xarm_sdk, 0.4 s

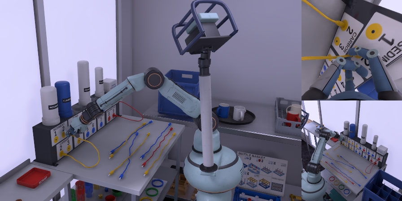R 686 269 143, 70 0 -71, 71 0 70, 18, tips 0 28 100, 8 -7 138, -11 -6 138. Base. Camera -282 1545 889, 33 -88 -33, -93 -36 2
arm.set_servo_cartesian([685.8, 269.1, 142.7, 135.3, 0.2, 89.8])
arm.set_gripper_position(108)
arm.move_thumb(0.0, 27.9, 100.2)
arm.move_index(8.3, -6.8, 137.5)
arm.move_middle(-10.7, -6.2, 138.1)
base.move(0.0, 0.0, 0.0)

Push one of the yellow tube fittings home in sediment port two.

arm.set_servo_cartesian([711.6, 268.9, 144.4, 135.0, 0.1, 89.8])
arm.set_gripper_position(71)
arm.move_thumb(0.0, 27.4, 99.8)
arm.move_index(-3.2, -0.2, 134.0)
arm.move_middle(2.1, -2.2, 133.6)
base.move(0.1, 0.0, 0.0)
